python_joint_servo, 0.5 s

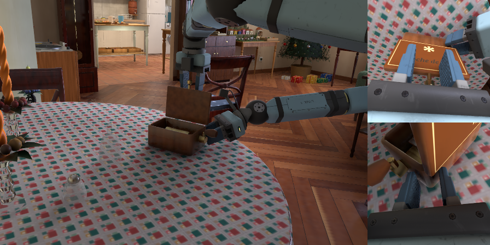R joints 62 -16 -81 43 -78 19 -46, 662 338 794, 26 89 -37, 96 -28 0, 33. L joints 101 35 -114 67 105 -78 -33, 755 339 925, 0 0 -100, -88 -47 0, 40. Torso joints 194. Camera -40 901 1142, 78 -53 -33, -55 -84 4
right.servo_j([1.087, -0.287, -1.422, 0.753, -1.354, 0.329, -0.808])
right.gripper.move(0.033)
left.servo_j([1.771, 0.605, -1.982, 1.164, 1.841, -1.366, -0.578])
left.gripper.move(0.040)
torso.move(0.194)

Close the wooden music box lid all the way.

right.servo_j([1.085, -0.296, -1.417, 0.737, -1.351, 0.332, -0.819])
right.gripper.move(0.032)
left.servo_j([1.771, 0.706, -1.988, 1.231, 1.821, -1.361, -0.611])
torso.move(0.195)
